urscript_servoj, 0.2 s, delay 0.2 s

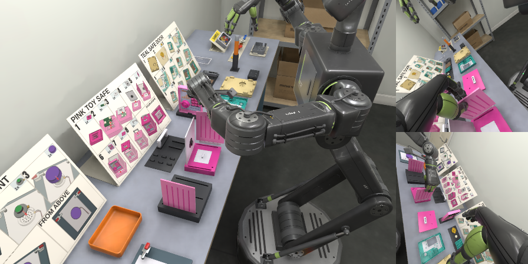R joints 79 87 -28 129 -71 95 -155, 301 -306 383, 1 1 -100, 92 39 1, 96, tips 15 -12 123, 21 106 124, 4 106 125, -13 107 122, -28 104 102. L joints 95 30 -99 99 119 -51 -42, 415 -12 174, -1 -3 -100, 18 98 -4, 0, tips 15 -38 123, 23 -53 125, 6 -53 125, -11 -42 56, -22 -42 51. Torso joints 417. Base. Camera 396 938 880, 5 -77 -64, -100 -7 -1
servoj([1.3872, 1.5168, -0.4808, 2.2559, -1.2346, 1.6568, -2.6974]) # right
rq_move(0) # right
set_thumb([0.015, -0.012, 0.123]) # right
set_index([0.021, 0.106, 0.124]) # right
set_middle([0.004, 0.106, 0.125]) # right
set_ring([-0.013, 0.107, 0.122]) # right
set_little([-0.028, 0.104, 0.102]) # right
servoj([1.6637, 0.5206, -1.7237, 1.7268, 2.0749, -0.8986, -0.7297]) # left
rq_move(255) # left
set_thumb([0.015, -0.038, 0.123]) # left
set_index([0.023, -0.053, 0.125]) # left
set_middle([0.006, -0.053, 0.125]) # left
set_ring([-0.011, -0.042, 0.056]) # left
set_little([-0.022, -0.042, 0.051]) # left
set_torso([0.417])
set_base([0.000, 0.000, 0.0000])

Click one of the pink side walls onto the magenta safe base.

servoj([1.6531, 0.5163, -1.7127, 1.6992, 2.0929, -0.9233, -0.7586]) # left
rq_move(254) # left
set_thumb([0.016, -0.050, 0.120]) # left
set_index([0.022, -0.047, 0.122]) # left
set_middle([0.005, -0.047, 0.122]) # left
set_little([-0.021, -0.041, 0.051]) # left
set_base([0.000, 0.000, -0.0001])
